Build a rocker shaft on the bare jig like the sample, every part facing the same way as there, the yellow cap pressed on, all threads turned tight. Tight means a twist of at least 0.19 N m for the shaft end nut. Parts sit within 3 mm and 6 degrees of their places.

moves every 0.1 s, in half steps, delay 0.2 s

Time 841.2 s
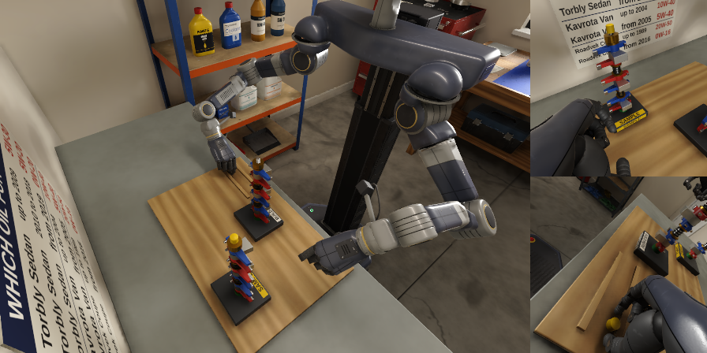C546 R467696448500600500561500421017t515524625i516569626m506543575r490540566l479539559e487637531 L533656337479588542589500545023t516480606i517427607m506456574r490459566l479461560e632647354

hold
Rt500506500i500494500
Rt500505500i500494500
Rt500505500i500494500
Rt500505500i501494500
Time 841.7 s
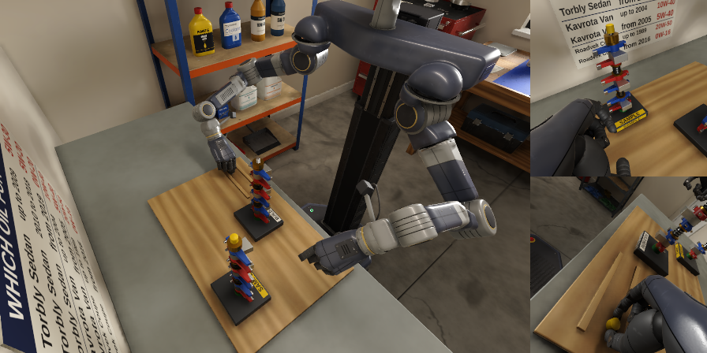C546 R467696448500600500561500421008t515531625i516563626m506543575r490540566l479539559e487637531 L533656337479588542589500545023t516480606i517427607m506456574r490459566l479461560e632647354

Rt500505498i501494498m500500499r500500499
Rt501512495i502487495m500500497r500500497l500500498
Rt502519493i503481492
Rt502520492m500500497r500500497l501500497
R502494501t502520493i503482493m500500497r500500497e494492501
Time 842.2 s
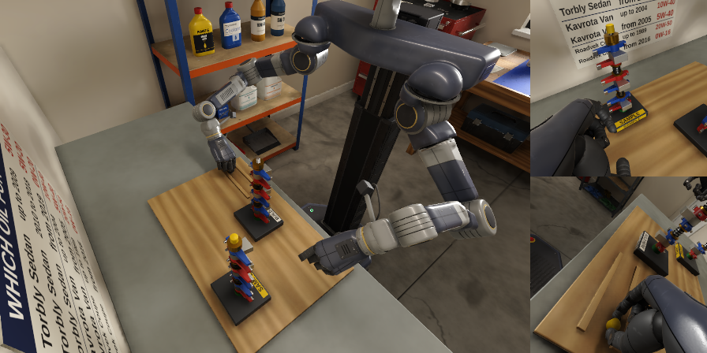C546 R467696448500600500561500421004t515533624i516559625m506544573r490540565l479539558e487637531 L533656337479588542589500545023t516480606i517427607m506456574r490459566l479461560e632647354

R502486501m500500497r500500497l501501498
R501476498m500500497r500500497l500500498
R502468497i502481492m500500497r500500497l500500498
R506456489
R508442479m500500497r500501497l500501498e479474492
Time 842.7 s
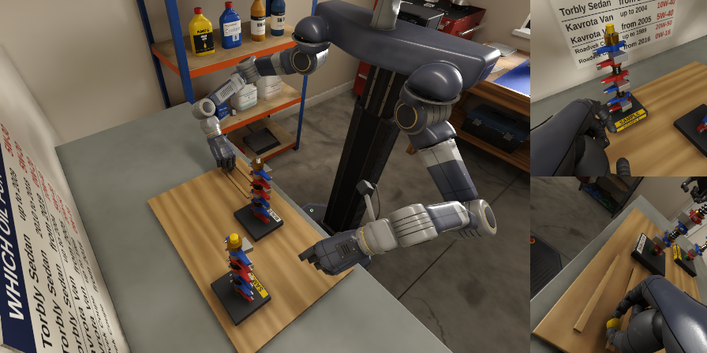C546 R467691447500600500561500421003t515533624i516559625m506544568r490540560l479540554e486634532 L533656337479588542589500545023t516480606i517427607m506456574r490459566l479461560e632647354

R512430464e469466482
R514424448m500500497l500501498e461464469
R516422437e458464459
R516422432t503520493m500501498r499501499l500501499e457464451
R516424432e458460446
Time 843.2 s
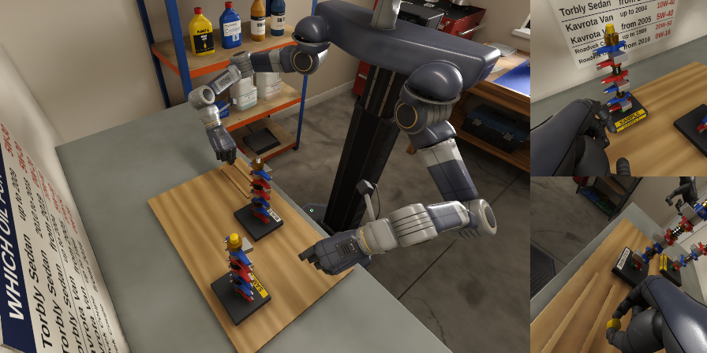C546 R470675438500600500561500421003t515533624i516559625m506544564r491540557l479541552e480628528 L533656337479588542589500545023t516480606i517427607m506456574r490459566l479461560e632647354

R514426431
R514424431r500502499
R513424432
R513422435e473450435
R513420435e479448435
